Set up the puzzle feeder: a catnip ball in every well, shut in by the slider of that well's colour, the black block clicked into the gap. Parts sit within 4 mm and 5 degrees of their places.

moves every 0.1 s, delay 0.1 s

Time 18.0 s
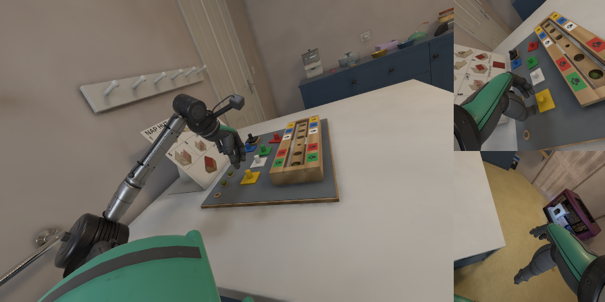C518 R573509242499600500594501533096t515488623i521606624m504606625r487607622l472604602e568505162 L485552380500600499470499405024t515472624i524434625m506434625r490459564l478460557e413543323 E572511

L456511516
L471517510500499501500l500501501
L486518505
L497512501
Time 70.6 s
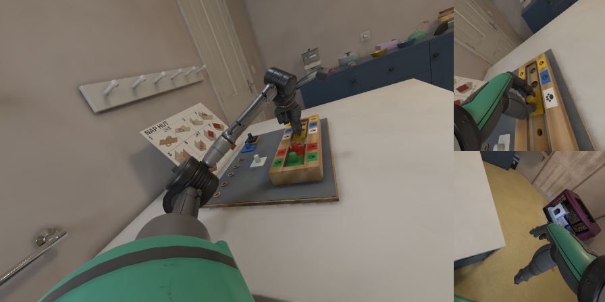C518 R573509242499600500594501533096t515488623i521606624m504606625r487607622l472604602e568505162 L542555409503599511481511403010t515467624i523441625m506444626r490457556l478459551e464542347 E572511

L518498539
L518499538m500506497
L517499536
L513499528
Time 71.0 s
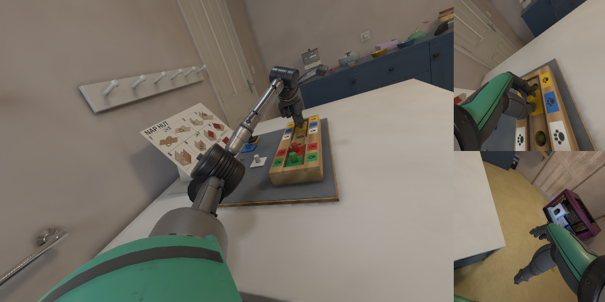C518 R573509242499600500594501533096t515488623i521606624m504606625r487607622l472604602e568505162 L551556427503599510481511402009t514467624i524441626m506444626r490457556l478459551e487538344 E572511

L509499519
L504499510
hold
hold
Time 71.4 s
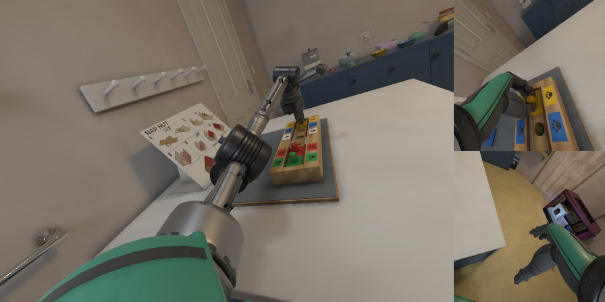C518 R573509242499600500594501533096t515488623i521606624m504606625r487607622l472604602e568505162 L554556434504599511481511402009t514467624i524441626m506444626r490457556l478459551e496534341 E572511

Lt500491497i499505498m500503499l500499500
Lt500493498i499504498
L500498500t500498500i500501500m500501500l501500500
Lt500501500i500499500m500500499l500501500
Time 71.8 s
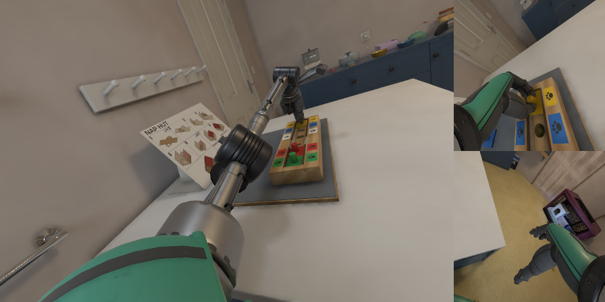C518 R573509242499600500594501533096t515488623i521606624m504606625r487607622l472604602e568505162 L554556434504599511481512403010t514467624i524441625m506444626r490457556l478458551e495534341 E572511

Lt500501500i500499500m500499500
Lt500501500i500498500m500498500
Lt500502500i500498500m500497500
L500498500t500505500i500494500m500492500r500501501l501500501
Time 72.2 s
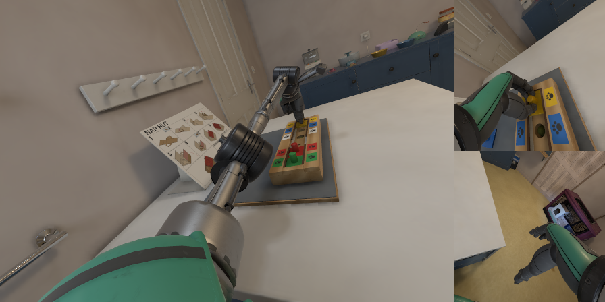C518 R573509242499600500594501533096t515488623i521606624m504606625r487607622l472604602e568505162 L554555434504599511481512403014t514469625i524439626m506442626r490457556l478459551e496534341 E572511

L500497500t500510500i499490500m500487500r500501502
L500494500t501509500i499490500m500488500r500502506l501502505
L498488500t501505500r500501504l500501504
L495482500500499500500r500502507l501502504
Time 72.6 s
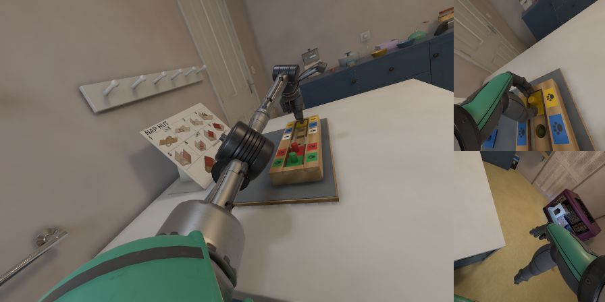C518 R573509242499600500594501533096t515488623i521606624m504606625r487607622l472604602e568505162 L554554434504599511481512403034t515478625i523429626m506429626r490458559l478460554e497533340 E572511

L482480502500496500500l501501503
L469483505500492500500r500501504l501501503
L455490508500487500500r500500502
L450496509500484500500m501500500
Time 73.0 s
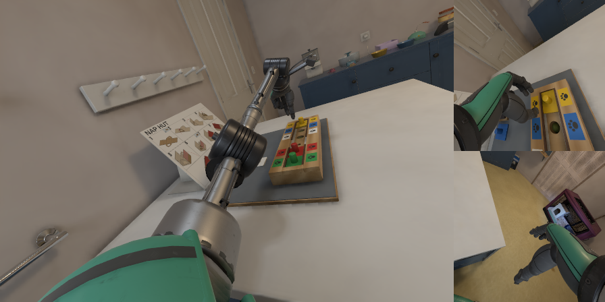C518 R573509242499600500594501533096t515488623i521606624m504606625r487607622l472604602e568505162 L543547436503599512491512401036t515479625i523427626m506428626r490460565l479462558e491531343 E572511

L449499508500482501500l500500501
L450499508500482501500
L452499507500482501500
L451500508500482500500
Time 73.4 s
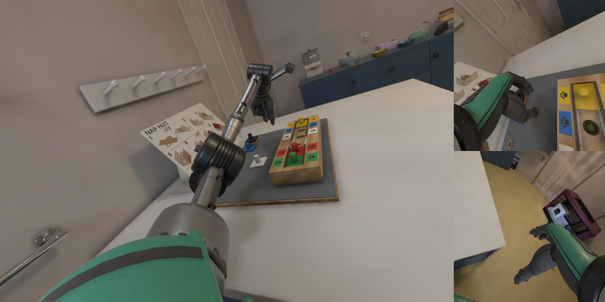C518 R573509242499600500594501533096t515488623i521606624m504606625r487607622l472604602e568505162 L524546439499599512513512402036t515479625i523427626m507428626r490460566l479462559e482534345 E572511

L450500508500482501500
L450502508500483501500e481498502
L457511507500485501500
L466521506500488501500
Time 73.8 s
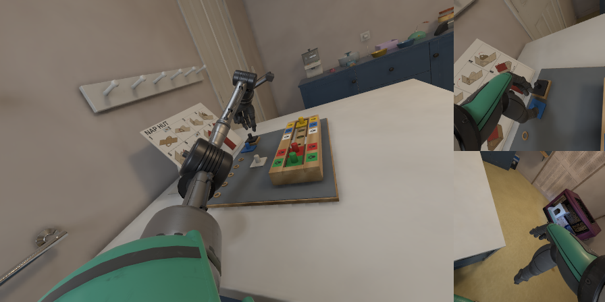C518 R573509242499600500594501533096t515488623i521606624m504606625r487607622l472604602e568505162 L504547442496599511537512408036t515479625i523427626m507428626r490460566l479462559e474534346 E572511

L481525503500493501500
L493521501500497500500
L499511500
hold
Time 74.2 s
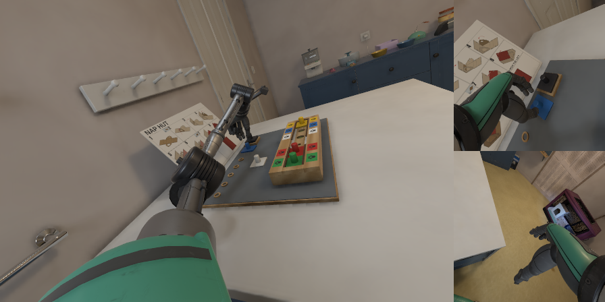C518 R573509242499600500594501533096t515488623i521606624m504606625r487607622l472604602e568505162 L497556443494599511545513412036t515479625i523427626m507428626r490460566l479462559e468538347 E572511

hold
hold
L500509500t500497500i500504500m500504500
L499518499t500494500i500506500m500506500
L499519499500499500500
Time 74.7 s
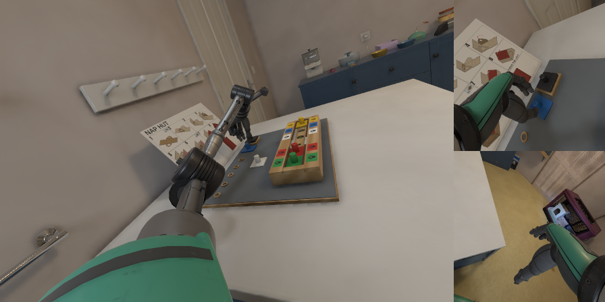C518 R573509242499600500594501533096t515488623i521606624m504606625r487607622l472604602e568505162 L497558443494599511545512412035t515478625i523428626m507428626r490460566l479462559e467538347 E572511

L499513500t500495500i500506500m500506500
L500506500t500495500i500506500m500506500
Li500506500m500506500
Lt500496500i500506500m500506500
